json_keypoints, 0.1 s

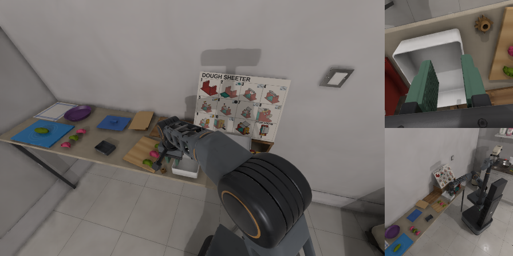R 252 469 147, -2 2 -100, -32 95 2, 30. Base. Head 33 44. Camera 9 212 669, 60 39 -69, 55 -84 0
{"arm": {"points": [254.3, 467.0, 267.0, 260.1, 445.7, 146.4, 244.3, 493.2, 147.6]}, "base": [0.0, 0.0, 0.000], "head": [0.580, 0.766]}

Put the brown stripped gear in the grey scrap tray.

{"arm": {"points": [233.5, 508.0, 236.9, 241.7, 484.2, 116.9, 224.6, 531.2, 116.9]}}
